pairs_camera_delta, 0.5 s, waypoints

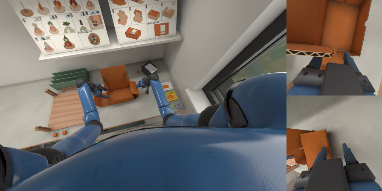R -29 -81 880, -47 20 86, 88 -3 48, 54. L -327 -17 843, 39 28 88, 27 87 -40, 66. Base. Camera 830, 0 -45 -89

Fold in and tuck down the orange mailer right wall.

R: position x=-49 y=+12 z=-4 rotation rx=-0.3 ry=-1.0 rz=+0.4 grip=-22 | L: position x=+3 y=+11 z=+14 rotation rx=-1.1 ry=-0.2 rz=+0.3 grip=+3 | base forward=+0 left=+0 turn_left=+0.0
